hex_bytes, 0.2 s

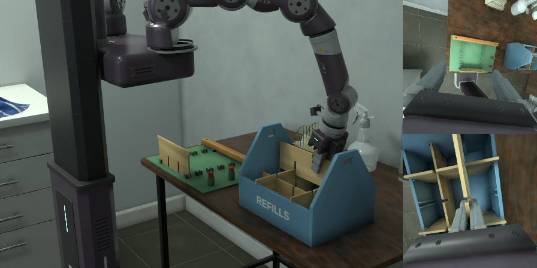R 311 559 1420, -18 94 29, 85 0 53, 10. L -127 253 1965, 38 92 -10, 44 -28 -85, 94. Base. Camera 701, -1 30 95, 100 3 0

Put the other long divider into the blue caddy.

7AE8018E2800800800FFF800800800800800800000800800800
